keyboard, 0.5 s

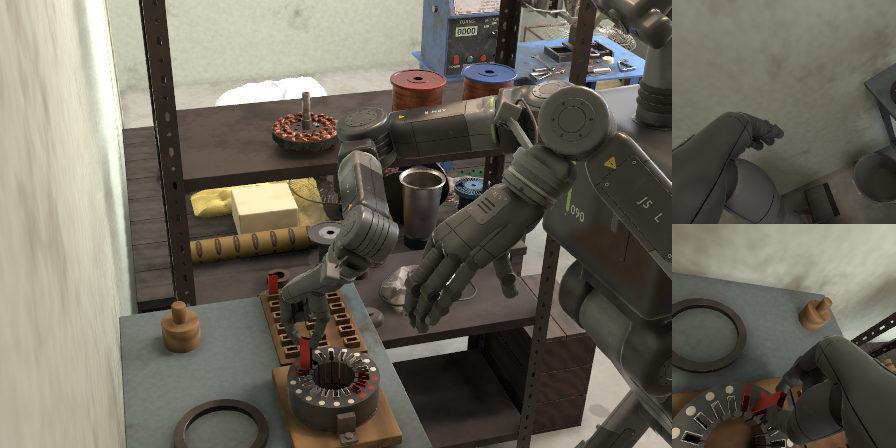R -52 851 1094, 1 99 -14, -91 7 40, 5, tips 16 32 124, 16 60 125, 6 45 63, -10 43 56, -22 42 51. L 136 532 753, 0 100 0, 94 0 34, 96, tips 15 12 123, 21 -106 124, 4 -106 125, -13 -107 122, -28 -104 102. Camera 964, 0 50 86, 100 0 0

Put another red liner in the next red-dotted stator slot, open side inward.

R> f1 s7 i6 e1 j1 x5 L> s1
